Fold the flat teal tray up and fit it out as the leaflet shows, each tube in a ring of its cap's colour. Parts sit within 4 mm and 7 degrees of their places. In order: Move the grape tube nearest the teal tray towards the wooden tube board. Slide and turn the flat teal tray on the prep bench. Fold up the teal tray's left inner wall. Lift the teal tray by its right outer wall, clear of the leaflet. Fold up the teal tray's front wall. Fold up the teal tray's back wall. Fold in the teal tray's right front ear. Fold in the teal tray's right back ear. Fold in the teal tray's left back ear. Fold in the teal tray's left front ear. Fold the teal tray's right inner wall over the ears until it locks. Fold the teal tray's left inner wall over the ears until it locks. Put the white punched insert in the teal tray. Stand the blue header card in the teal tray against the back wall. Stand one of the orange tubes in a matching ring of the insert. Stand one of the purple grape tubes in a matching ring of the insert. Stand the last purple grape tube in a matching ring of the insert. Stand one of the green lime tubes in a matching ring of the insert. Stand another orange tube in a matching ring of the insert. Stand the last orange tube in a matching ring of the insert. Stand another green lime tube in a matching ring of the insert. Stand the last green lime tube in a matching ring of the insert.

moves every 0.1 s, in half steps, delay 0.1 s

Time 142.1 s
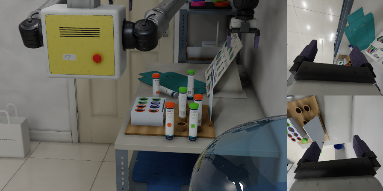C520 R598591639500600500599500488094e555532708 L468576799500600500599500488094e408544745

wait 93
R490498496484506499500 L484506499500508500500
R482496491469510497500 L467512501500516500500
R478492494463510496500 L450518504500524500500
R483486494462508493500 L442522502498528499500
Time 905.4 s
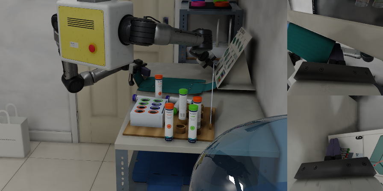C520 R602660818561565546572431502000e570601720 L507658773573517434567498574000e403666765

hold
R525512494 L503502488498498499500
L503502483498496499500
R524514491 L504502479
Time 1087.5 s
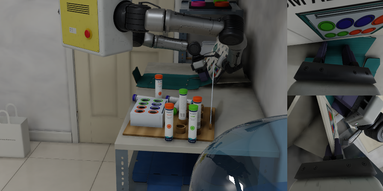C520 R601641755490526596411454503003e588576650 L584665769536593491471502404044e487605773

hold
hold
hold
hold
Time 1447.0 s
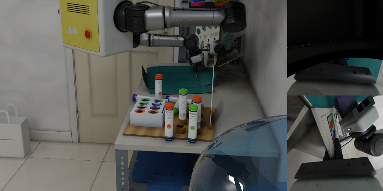C520 R590625759484536592402486488003e589563649 L580656767538593500480508402004e482608780

L503506483
L502506485496504500500
R497504508
L501506487
L503506488
R499506506 L502506489
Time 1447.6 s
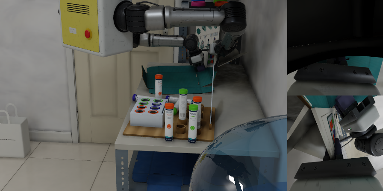C520 R590625760484536592402486488003e589563650 L580656768538593501480509402004e482608780

hold
hold
L504504490
R500506504 L503504492494502501500
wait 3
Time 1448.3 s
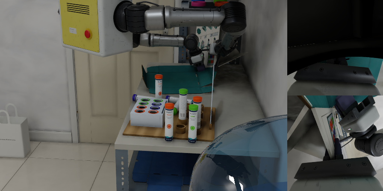C520 R590625760484536592402486488003e589563650 L580656768537593501480509402004e482608780

L503504492
hold
L501504494
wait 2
L501504494
L500502496
L502502497
R499506502 L502502497
L502502497
hold
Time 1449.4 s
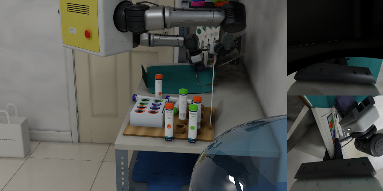C520 R590625760484536592402486489003e589563650 L580655768537593501480509403004e482608780

L501502498
hold
L502502501
L502500501
hold
L502500501
hold
L501500503
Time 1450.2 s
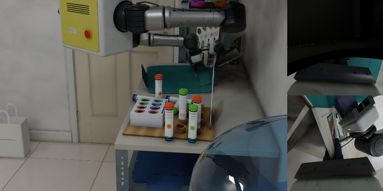C520 R590625760485536592402486489003e589564650 L580655769537593501479509403004e482608780

hold
L501500503
L501498503
hold
L501498506
hold
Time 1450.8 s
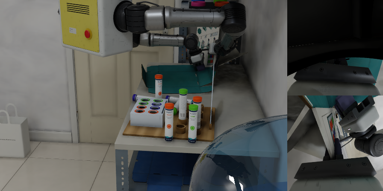C520 R590625761485536592402486489003e589564650 L580655769537593501479509403004e482608781

hold
hold
L501498506
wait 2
L501498506
hold
L500498507
hold
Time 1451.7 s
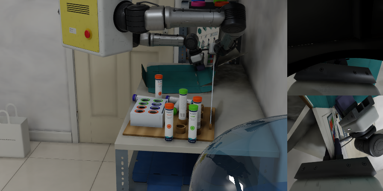C520 R590625761485536592402486490003e589564650 L580655769537593501478509403004e482608781

hold
hold
L500496507
hold
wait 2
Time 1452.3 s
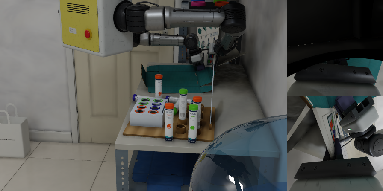C520 R590625761485536592401486490003e589564650 L579655770537593501478509403004e482608781

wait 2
L501496506497498498500
L501496506498496496500
L500496507499496497500
L500496507499496497500
L500496507499496497500
